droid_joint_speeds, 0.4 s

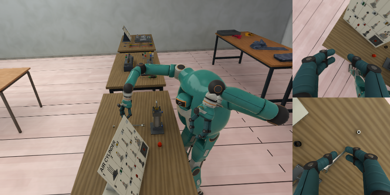R joints 92 53 -79 92 -94 77 -56, 539 -150 108, 19 3 -98, 42 -90 6, 20, tips 0 -19 145, 12 18 147, -12 18 146. L joints 130 120 -89 127 -78 93 -47, 332 422 336, 42 8 -91, 16 -99 -2, 30, tips 0 24 146, 12 -23 147, -12 -23 147. Torso joints 482. Base. Camera 778 973 940, -30 -81 -51, -93 36 -3

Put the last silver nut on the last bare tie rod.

[-0.06, -0.48, -0.04, -1.34, 0.30, 0.23, -0.63, 0.84, 0.000, 0.000, 0.000, 0.000, 0.000, 0.000, 0.000, 0.000, 0.000, 0.00, 0.00, 0.00, 0.00, 0.00, 0.00, 0.00, 0.76, 0.000, 0.000, 0.000, 0.000, 0.000, 0.000, 0.000, 0.000, 0.000, 0.000, 0.000, 0.000, 0.000]
